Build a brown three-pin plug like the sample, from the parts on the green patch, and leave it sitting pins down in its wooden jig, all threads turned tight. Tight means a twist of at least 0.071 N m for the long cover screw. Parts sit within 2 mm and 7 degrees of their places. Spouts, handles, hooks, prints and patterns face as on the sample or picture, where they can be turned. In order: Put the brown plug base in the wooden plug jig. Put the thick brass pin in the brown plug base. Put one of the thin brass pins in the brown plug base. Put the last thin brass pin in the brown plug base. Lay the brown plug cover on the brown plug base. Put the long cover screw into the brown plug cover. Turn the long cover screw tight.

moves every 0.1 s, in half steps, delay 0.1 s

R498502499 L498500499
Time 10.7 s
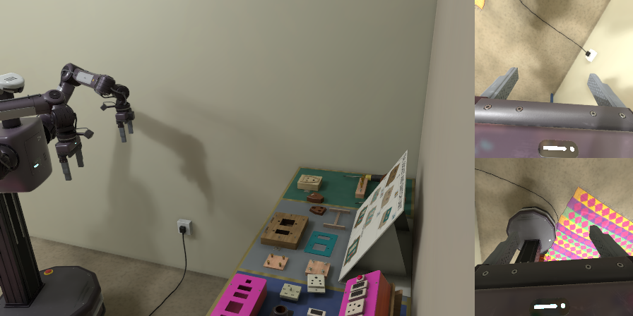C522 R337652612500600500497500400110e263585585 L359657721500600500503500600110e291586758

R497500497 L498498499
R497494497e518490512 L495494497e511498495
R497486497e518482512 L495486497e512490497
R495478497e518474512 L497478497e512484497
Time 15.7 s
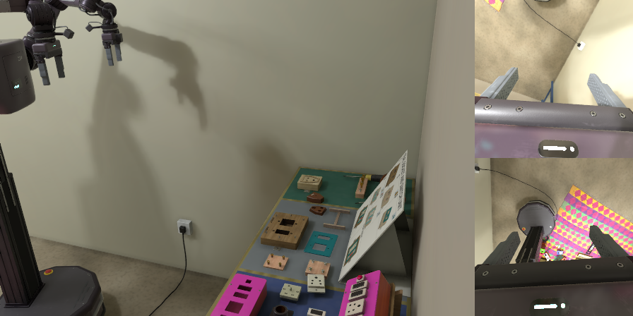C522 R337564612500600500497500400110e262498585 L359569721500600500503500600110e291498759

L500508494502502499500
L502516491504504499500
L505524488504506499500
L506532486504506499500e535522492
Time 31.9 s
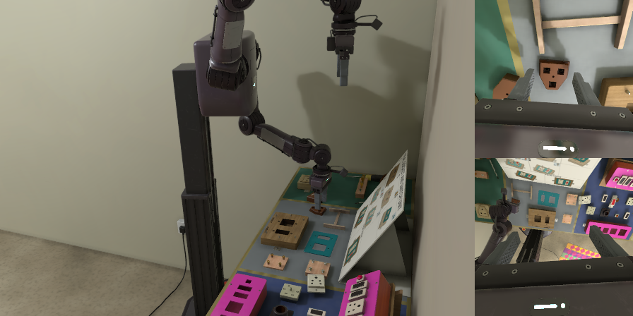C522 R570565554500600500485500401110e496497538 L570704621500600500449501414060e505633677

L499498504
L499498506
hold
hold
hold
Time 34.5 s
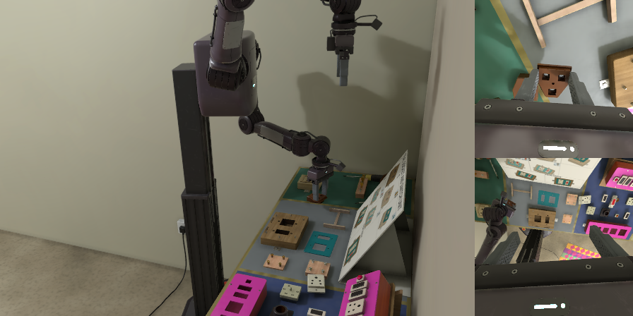C522 R570565554500600500485500401110e496497538 L570696625500600500423500436047e505634684

L495482548500566500500
L494492550500566500500
L496498550500566500500
L496498552500566500500
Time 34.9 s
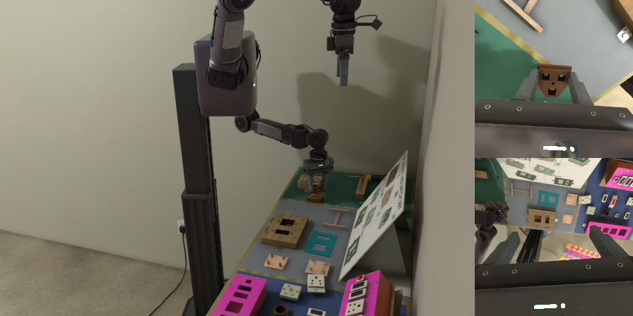C522 R570564554500600500485500401110e496497538 L569693636500600500402500482047e501634692

L494498552500566500500
L494500552500566500500
L496500552500566500500
L496500552500566500500
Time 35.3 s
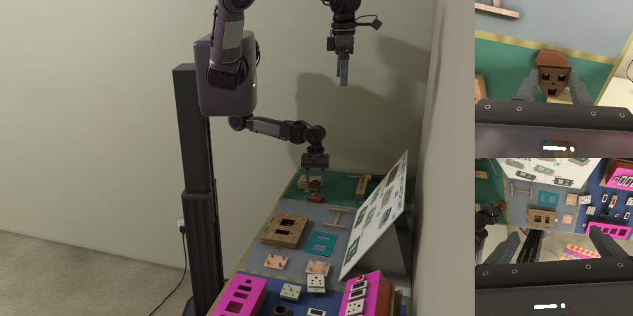C522 R570564554500600500485500401110e496497538 L568693647500600500405500533047e493633697

L494500550502568500500
L494498550502568500500
L496498552500566500500
L496500552500566502500
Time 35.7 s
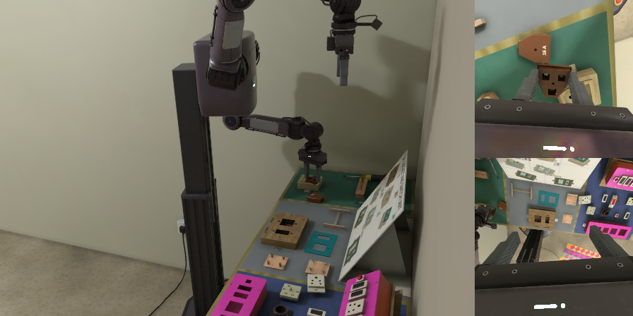C522 R570564554500600500485500401110e496497538 L567693658500600501434500576047e487632699

L494500552500566500500
L494498550500566500500
L494500550500566500500
L494502550500566500500
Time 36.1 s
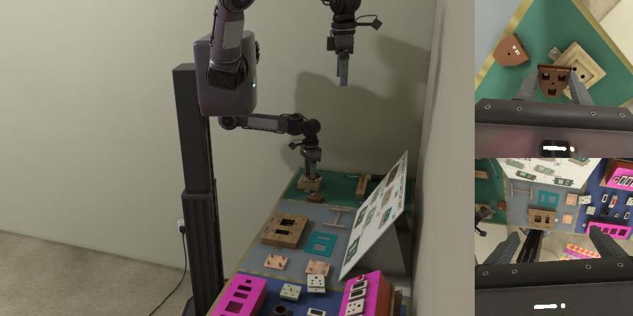C522 R570564554500600500485500401110e496497538 L567693669500600500480500598047e482631697

L494502550500566500500
L497506548502564500500
L496510540502554500500
L498512522500530500500
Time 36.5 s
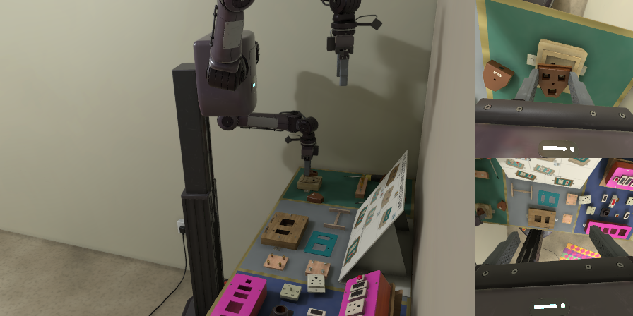C522 R570564554500600500485500401110e496497538 L566695679500600501529499596047e480631695

L498510508
hold
hold
L498498500500500500500
hold
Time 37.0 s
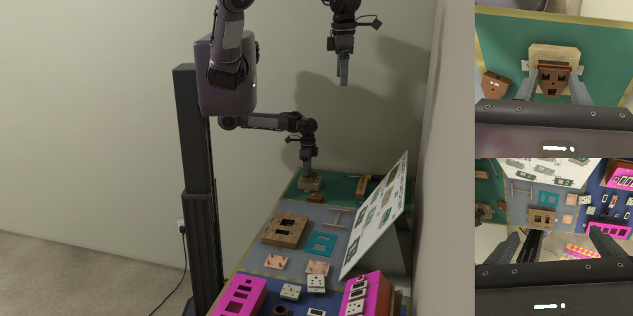C522 R570564554500600500485500401110e496497538 L566696681500600501537499593047e481631696

L498502500
L500514500e514502513
L500522500498500500500e516502522
L500518502e511500516
L498514502e506500511
